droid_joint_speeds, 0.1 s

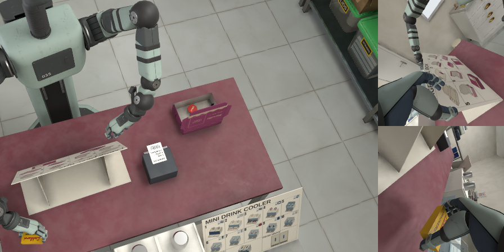R joints 99 53 37 83 3 -13 -117, 560 -320 85, 27 -14 -95, 47 88 1, 74, tips 13 -4 105, 18 82 105, 3 82 105, -11 82 102. L joints 148 16 6 120 -23 -29 -83, 405 110 277, 0 0 -100, 1 100 0, 51, tips 13 -7 105, 20 -71 106, 5 -71 105, -8 -34 55. Torso joints 819. Base. Camera 1094 -181 1876, -33 30 -90, 50 86 11

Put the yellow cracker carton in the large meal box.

[0.34, 0.15, -0.11, 0.13, 0.17, -0.12, -0.03, 0.27, 0.000, 0.000, 0.000, 0.000, 0.000, 0.000, 0.000, 0.000, 0.000, 0.000, 0.000, 0.000, 0.01, 0.00, 0.00, 0.02, 0.00, 0.01, -0.01, 0.36, 0.000, 0.000, 0.000, 0.000, 0.000, 0.000, 0.000, 0.000, 0.000, 0.000, 0.000, 0.000, 0.002, 0.000, 0.000, 0.00]
